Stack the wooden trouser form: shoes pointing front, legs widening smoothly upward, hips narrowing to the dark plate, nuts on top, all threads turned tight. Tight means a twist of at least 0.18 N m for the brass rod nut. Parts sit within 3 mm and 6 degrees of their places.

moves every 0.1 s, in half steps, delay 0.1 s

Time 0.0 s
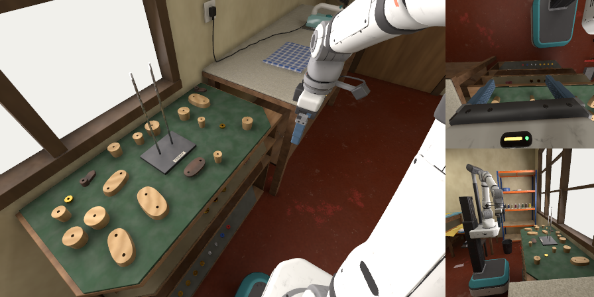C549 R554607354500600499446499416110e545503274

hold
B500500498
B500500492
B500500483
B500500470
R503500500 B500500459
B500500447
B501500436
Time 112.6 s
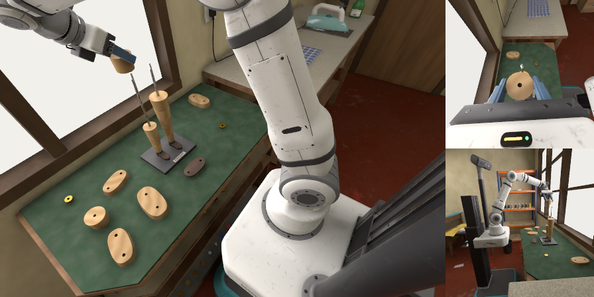C549 R435568386536571561587499451054e502509324

hold
hold
hold
R500510500
R500520500
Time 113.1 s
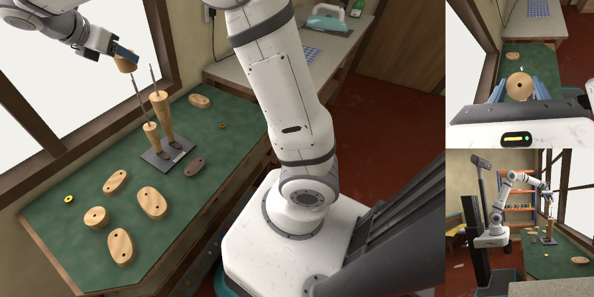C549 R436569387536570561587499451054e502509324

R499530501
R500534500
R500550500
R499570499
R500592500
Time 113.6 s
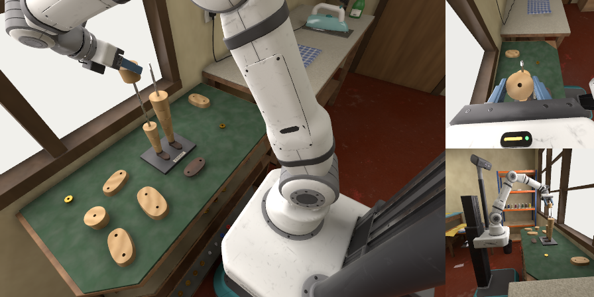C549 R436578387536570561587499451054e501510325

R500604500
R500608500
R499610499
R499608499
R500602500
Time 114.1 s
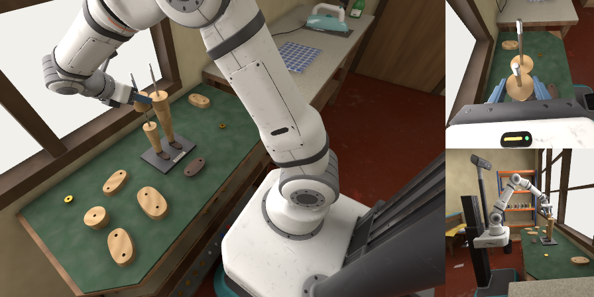C549 R436604387536570562587499451054e493515327

R500586500
R500564500
R500538500
R500518500500500500515
hold
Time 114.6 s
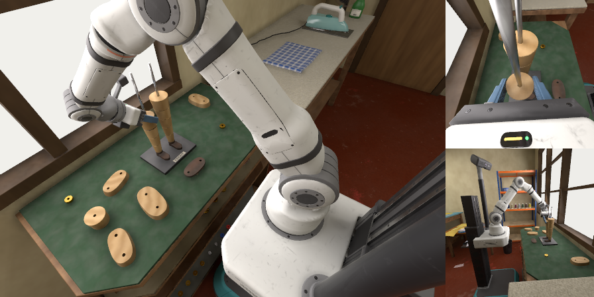C549 R436621387536570562587499451054e484521330

hold
hold
hold
hold
R482484469
R464474439500502500508
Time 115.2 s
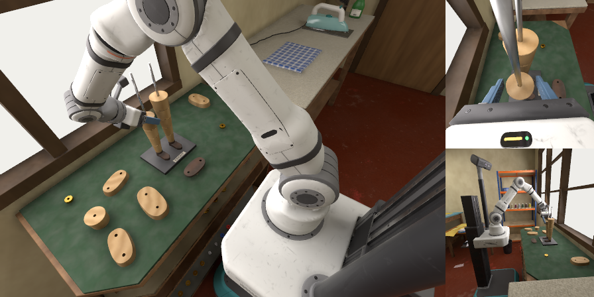C549 R436622387536570562587499451069e484521330

R449478411501506501500
R447500404500510500500
R446526403500514500500
R447546401500518500500
R449556403500518500500
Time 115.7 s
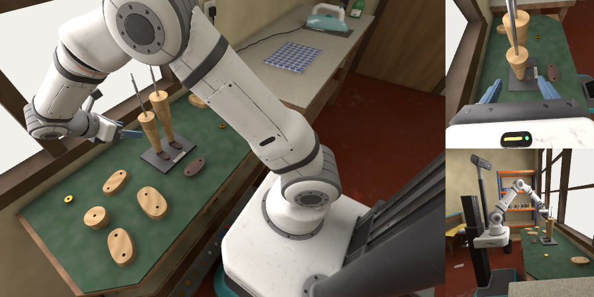C549 R424620367539570560584500446077e477526321

R447556404499518501500
R447554404499520501500
R447556404499520501500
R447556404499520499500
R449556403499518499500
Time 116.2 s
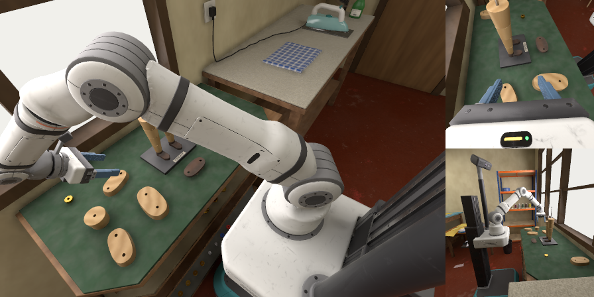C549 R411634343548570552574500432077e462543312

R449556403500518500500
R449554405500518500500
R455548417499518501500
R464540433499514501500
R479522461
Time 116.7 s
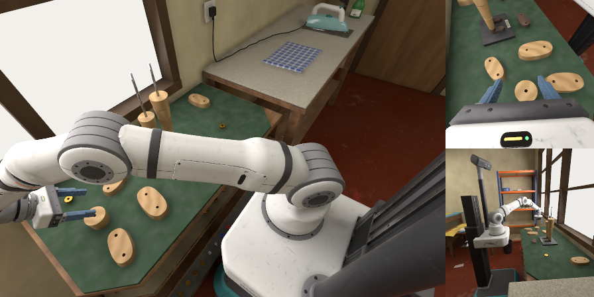C549 R398647319556570544562500421077e450568302

R492508485500504500500
hold
hold
hold
R512526511
